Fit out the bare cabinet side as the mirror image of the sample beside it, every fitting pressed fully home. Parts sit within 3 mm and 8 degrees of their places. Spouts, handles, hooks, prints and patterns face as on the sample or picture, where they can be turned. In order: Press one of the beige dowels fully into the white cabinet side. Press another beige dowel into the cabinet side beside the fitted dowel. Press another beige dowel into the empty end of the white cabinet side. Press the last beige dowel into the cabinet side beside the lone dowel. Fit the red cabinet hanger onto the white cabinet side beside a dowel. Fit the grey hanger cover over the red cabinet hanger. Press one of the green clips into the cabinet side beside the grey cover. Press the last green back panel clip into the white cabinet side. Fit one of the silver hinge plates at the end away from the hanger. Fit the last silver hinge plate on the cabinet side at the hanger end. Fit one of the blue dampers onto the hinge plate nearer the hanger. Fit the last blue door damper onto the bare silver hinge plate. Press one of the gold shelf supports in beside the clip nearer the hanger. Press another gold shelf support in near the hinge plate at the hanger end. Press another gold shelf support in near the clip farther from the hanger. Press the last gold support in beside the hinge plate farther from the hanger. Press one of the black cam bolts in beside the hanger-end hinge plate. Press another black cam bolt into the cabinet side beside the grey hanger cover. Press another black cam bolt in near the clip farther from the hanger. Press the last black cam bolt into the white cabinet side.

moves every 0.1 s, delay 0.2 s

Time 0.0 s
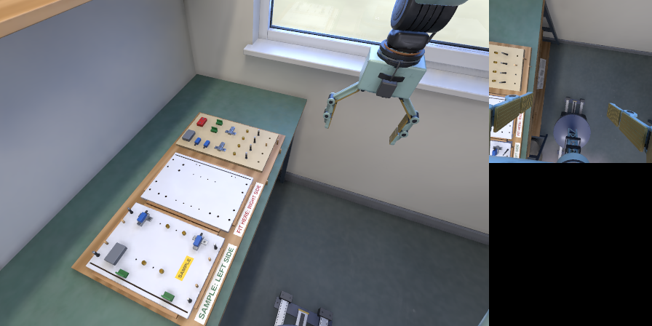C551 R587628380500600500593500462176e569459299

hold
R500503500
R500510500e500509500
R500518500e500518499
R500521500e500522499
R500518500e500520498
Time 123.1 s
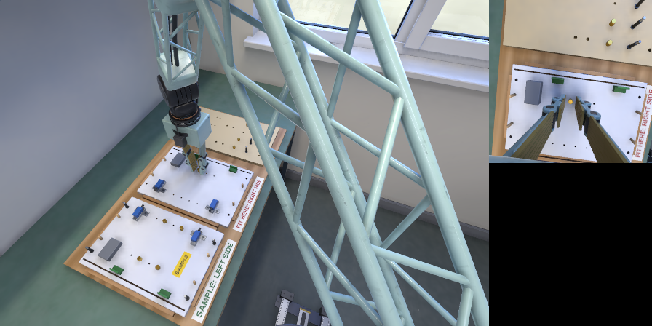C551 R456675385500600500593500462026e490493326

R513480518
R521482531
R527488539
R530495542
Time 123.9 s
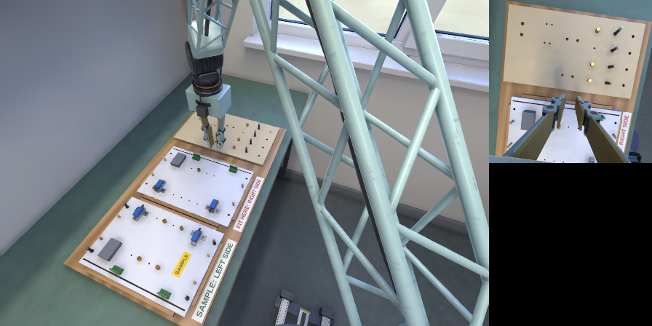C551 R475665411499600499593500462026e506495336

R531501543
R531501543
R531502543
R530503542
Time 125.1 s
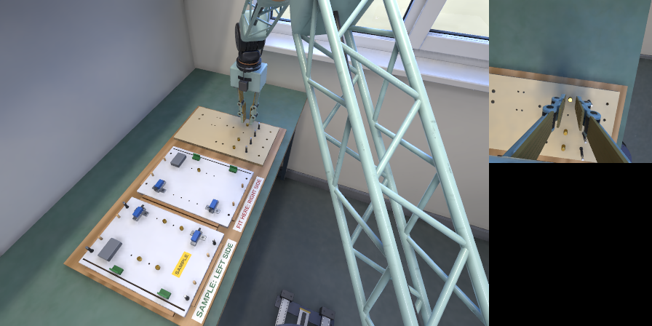C551 R503671450499600499593500462026e523517357

R500506500
R500511500
R499512500
R499508500
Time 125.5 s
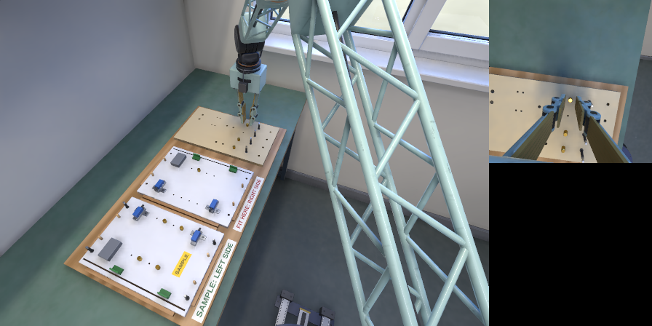C551 R503673450500600500593500462026e523517358

R500504500
hold
hold
hold
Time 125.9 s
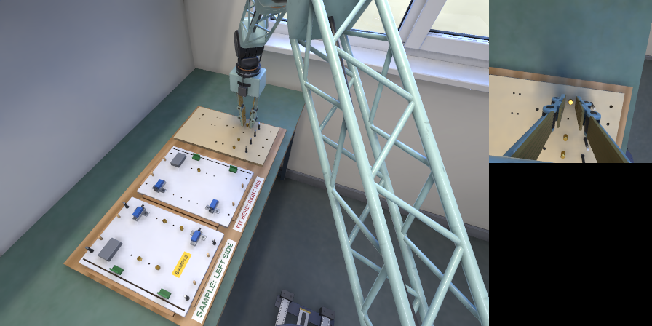C551 R503676450500600500593500462026e523519359

R500500500500500500474
hold
hold
hold
hold
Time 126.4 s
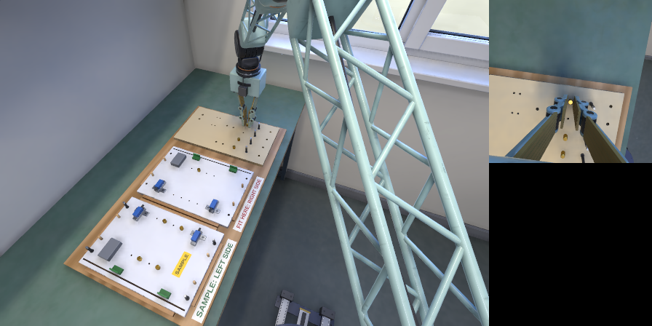C551 R503676450500600500593500462011e523519358

hold
R500498500
R500492499
R498484497
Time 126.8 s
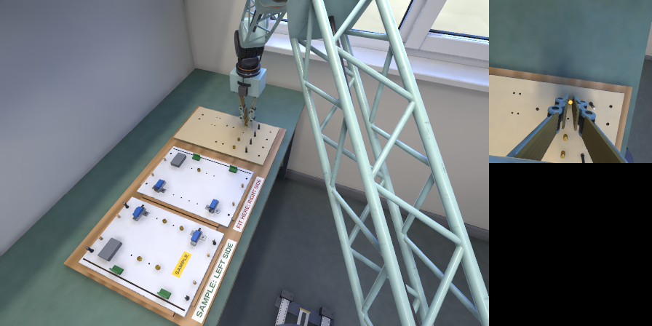C551 R503675450500600500593500462010e523518358

R490478484
R481477470
R475482459499500499500
R472492455
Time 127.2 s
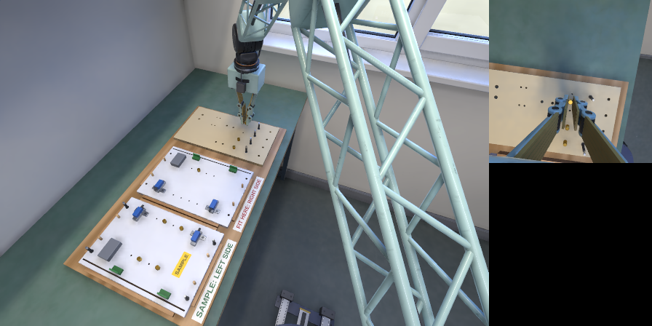C551 R500668445499600501593501462010e522513355

R470499453
R470499452
R470499453
R471500453
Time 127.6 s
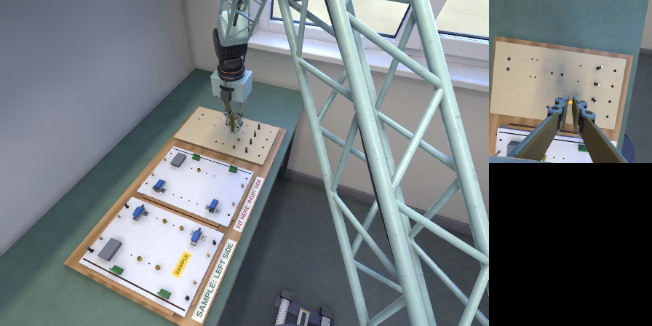C551 R486665423500600502592500462010e512498341

R470501452
R470500453
R470500453
R470500452
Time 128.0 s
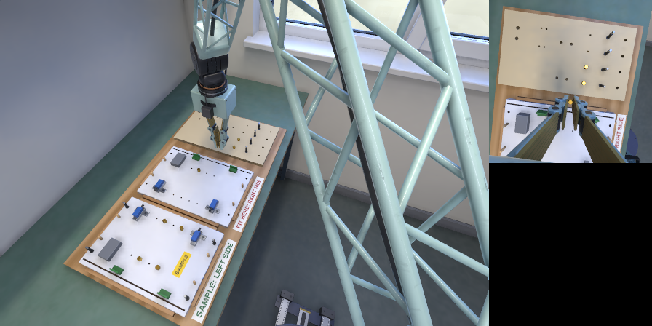C551 R473665402501600502592500462010e504491330

R471500452
R471501452
R470501453
R470502453
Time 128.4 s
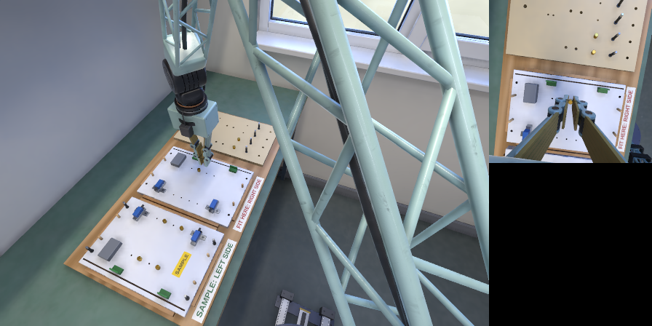C551 R460665381501600502592500462010e494485319

R471503455
R474506459
R480510470
R487513480
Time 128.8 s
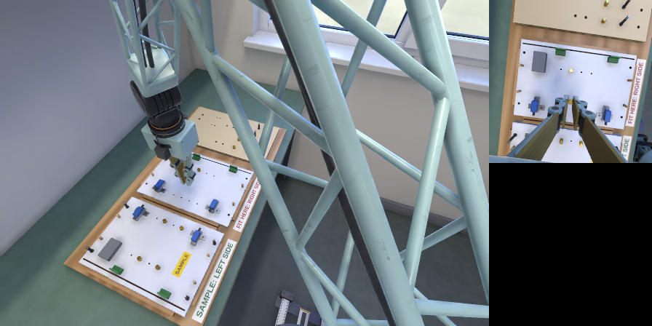C551 R447666361501600502592500462010e485482310

R494511491
R498507498
hold
hold
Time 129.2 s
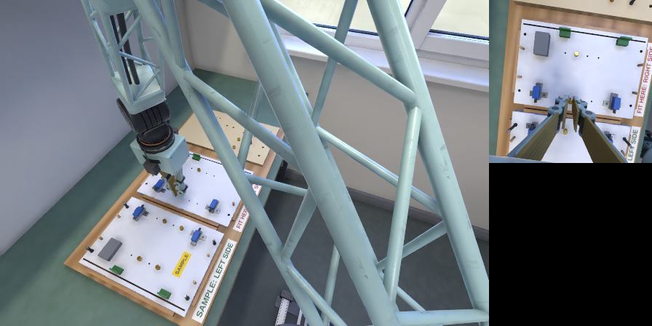C551 R444670356500600500592500462010e481484309

hold
R500503500
R500506500
R500508501
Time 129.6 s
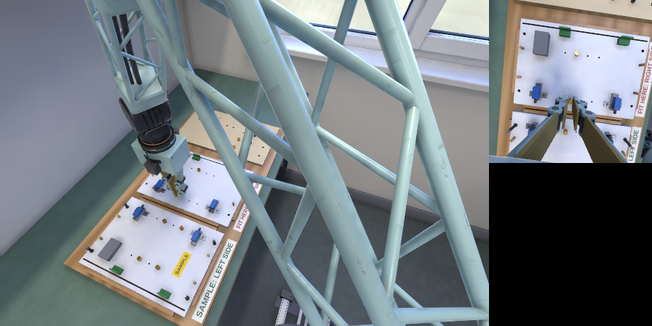C551 R444671356500600500592500462010e481484309

R500507500
R500507500
R500507500
R500509500
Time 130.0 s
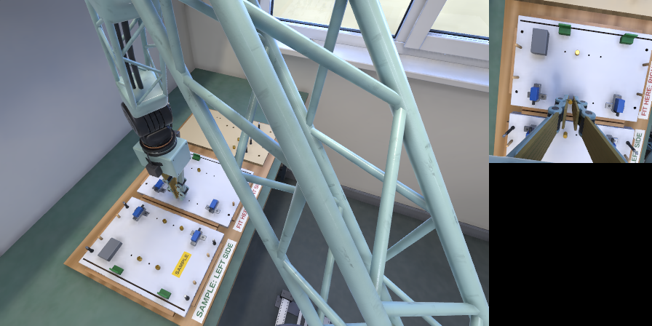C551 R444674356500600500592500462010e480486311

R500511500
R500511500
R500509500
R500506500
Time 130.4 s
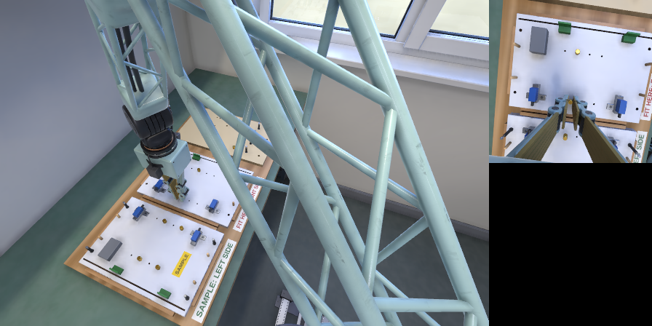C551 R444675356500600500592500462010e479487312

R500504500
R500501500
R500499500
hold
hold
R500499500500500500516
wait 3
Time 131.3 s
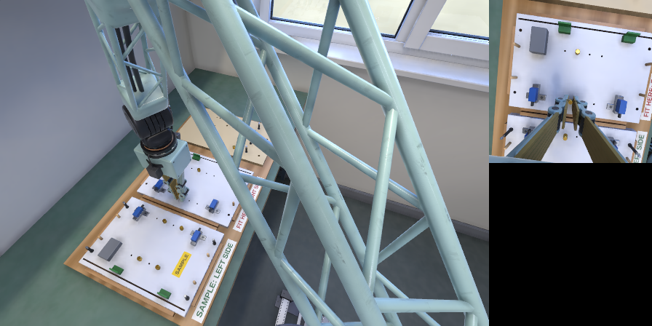C551 R444675356500600500592500462011e479487312

hold
hold
R501496500
R501488501
R507481509
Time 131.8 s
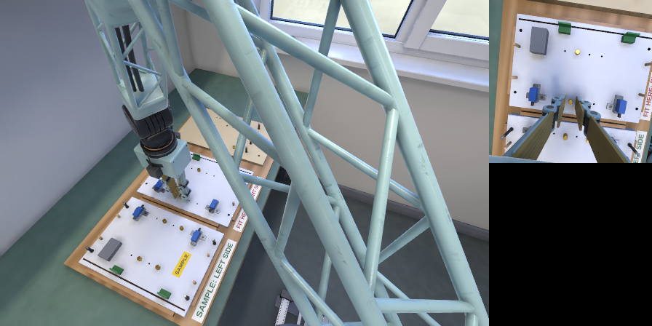C551 R444675356500600500593500462026e480487311

R516480524
R525484537
R530490543
R531497545
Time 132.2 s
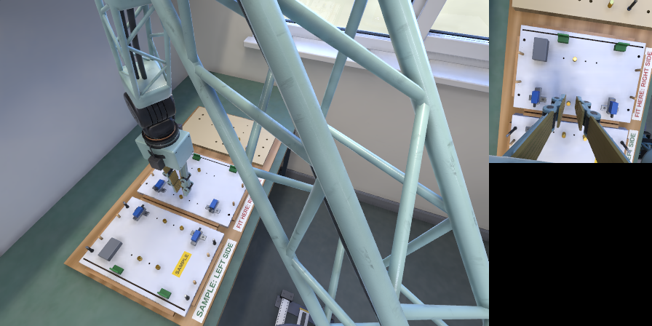C551 R449667363500600500593500462026e488483313

R532500546
R532500546
R532500546
R532501546
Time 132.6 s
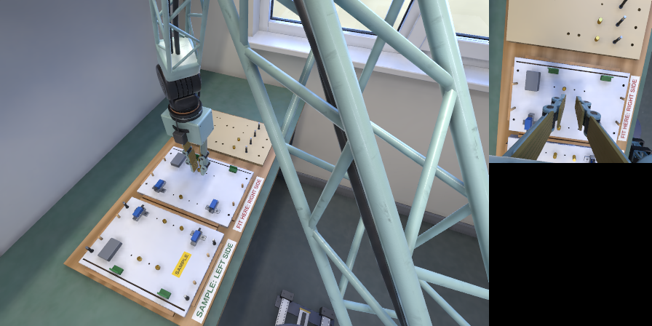C551 R463665383499600498593500462026e498487323

R532501546
R532502546
R531501546
R531503545
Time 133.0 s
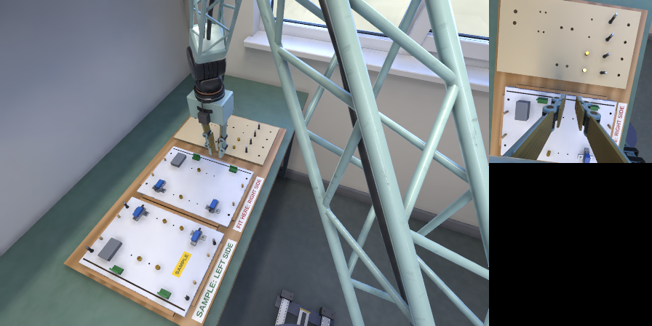C551 R477665403499600498593500462026e508492334

R529506542
R524509535
R516512524
R509512513
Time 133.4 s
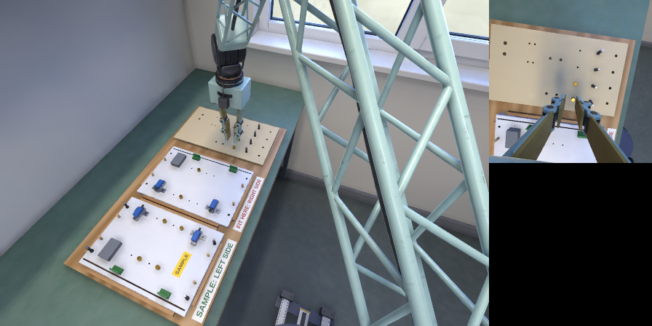C551 R489666420499600498593500462026e514498342

R503509506
R500504501
R499502499
hold
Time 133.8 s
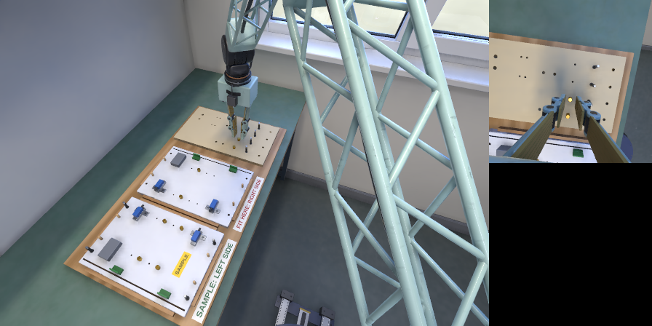C551 R494671427500600499592500462026e517504347

hold
R500505500
R500510500
R500511500
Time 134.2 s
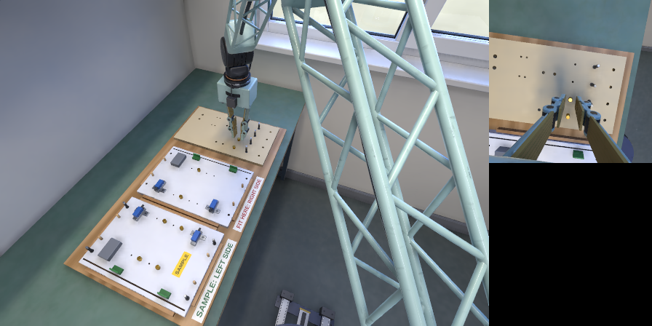C551 R493671427500600500593500462026e516504347

R500508499
R500504500
hold
hold
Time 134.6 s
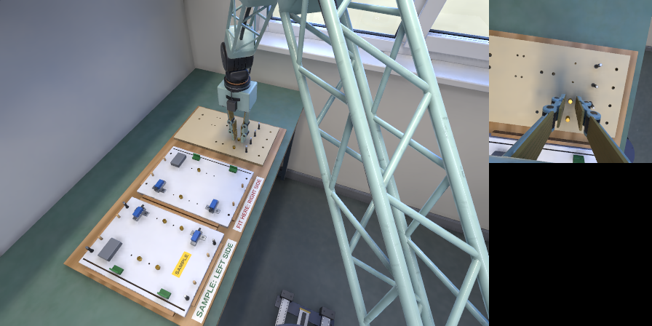C551 R493676427500600500593500462026e516506348

hold
R500500500500500500474
hold
hold
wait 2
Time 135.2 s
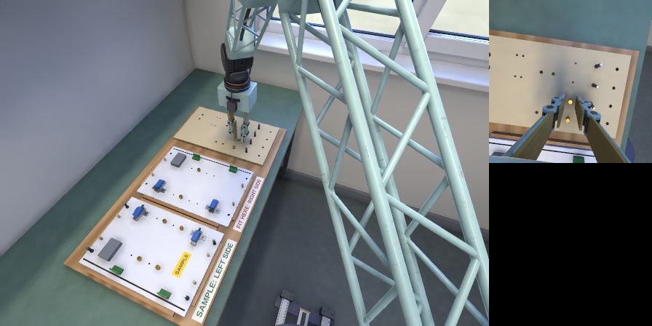C551 R493676427500600500593500462023e516506348

hold
R500499500
R500493500
R499486498
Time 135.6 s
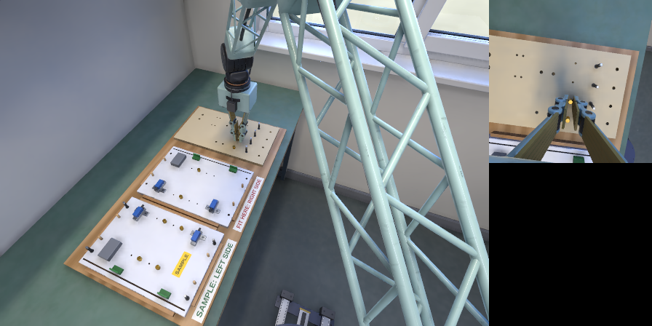C551 R493676427500600500593500462010e516506348

R494479487
R488478474
R483482463
R479490457
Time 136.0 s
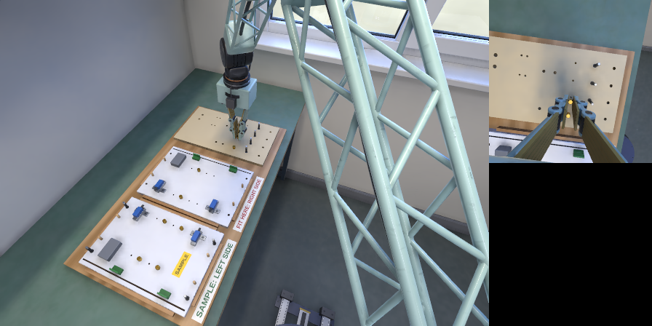C551 R492669423500600500592500462010e515498342

R478497454
R478499454
R478501454
R479502455
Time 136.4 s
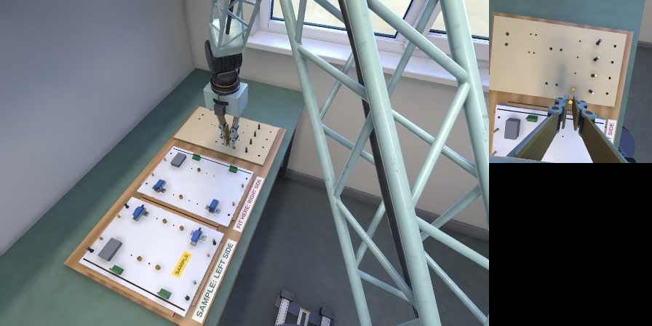C551 R483665404500600502592500462010e509489331

R480505458
R483507463
R488511474
R493512485
